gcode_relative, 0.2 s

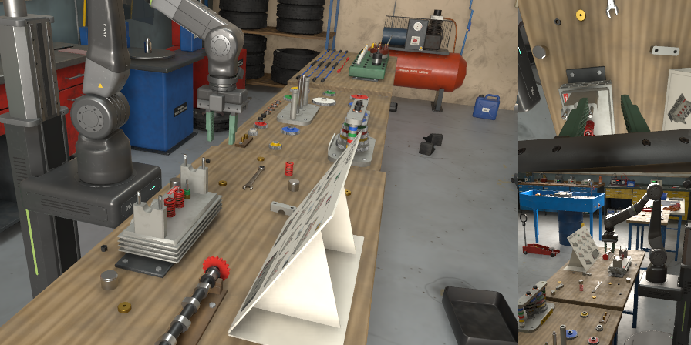R 409 -22 1016, 0 -1 -100, 100 1 0, 44. Base. Camera 797 -1052 1400, -25 88 -40, 96 29 5

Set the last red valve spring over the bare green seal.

G91 G1 X17.5 Y43.8 Z-14.1
